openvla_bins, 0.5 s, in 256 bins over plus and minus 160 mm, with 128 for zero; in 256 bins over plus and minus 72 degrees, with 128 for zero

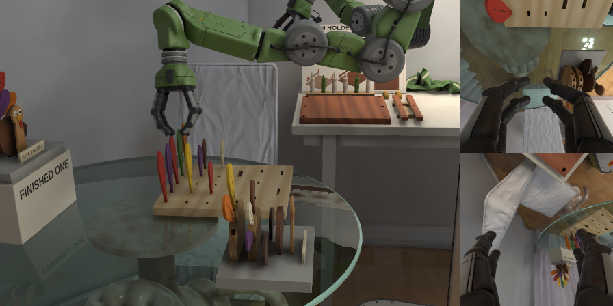R 188 -394 2130, -49 87 6, 40 28 -87, 126, tips 18 -74 147, 18 74 147, -18 74 147, -18 -74 147. L -121 -54 1408, 4 100 2, 98 -3 -18, 20, tips 18 18 147, 18 -18 147, -18 -18 146, -18 18 147. Base. Camera 651, -3 -95 -32

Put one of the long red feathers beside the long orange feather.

128 128 128 128 128 128 255 128 128 128 128 128 128 128 128 128 128 128 128 92 132 211 112 128 129 39 128 128 128 128 128 128 128 128 128 128 128 128 128 128 128
